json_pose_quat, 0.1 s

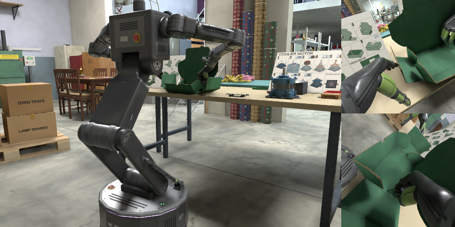R 477 -161 828, 4 -13 -99, 20 97 -12, 0, tips 16 39 123, 23 52 124, 3 50 123, -12 51 120, -23 48 108. L 455 182 860, -2 -41 -91, -96 25 -9, 96, tips 15 12 123, 21 -103 125, 4 -106 125, -13 -107 122, -28 -104 102. Base. Camera -1125 -916 968, 83 53 -18, 54 -84 -1
{"right": {"position": [0.477, -0.161, 0.828], "rotation": [0.028, 0.098, 0.993, -0.063], "gripper": 0.000, "thumb": [0.016, 0.039, 0.123], "index": [0.023, 0.052, 0.124], "middle": [0.003, 0.050, 0.123], "ring": [-0.012, 0.051, 0.120], "little": [-0.023, 0.048, 0.108]}, "left": {"position": [0.455, 0.182, 0.860], "rotation": [0.135, 0.592, -0.778, 0.161], "gripper": 0.096, "thumb": [0.015, 0.012, 0.123], "index": [0.021, -0.103, 0.125], "middle": [0.004, -0.106, 0.125], "ring": [-0.013, -0.107, 0.122], "little": [-0.028, -0.104, 0.102]}, "base": [0.000, 0.000, 0.000]}

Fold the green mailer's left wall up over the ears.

{"right": {"position": [0.474, -0.164, 0.815], "rotation": [0.012, 0.099, 0.993, -0.068], "thumb": [0.020, 0.072, 0.107], "index": [0.020, 0.036, 0.116], "middle": [0.004, 0.043, 0.120], "ring": [-0.012, 0.050, 0.120], "little": [-0.027, 0.049, 0.108]}, "left": {"position": [0.448, 0.157, 0.874], "rotation": [0.129, 0.599, -0.774, 0.159], "index": [0.021, -0.107, 0.124], "middle": [0.004, -0.106, 0.126], "little": [-0.028, -0.104, 0.103]}}
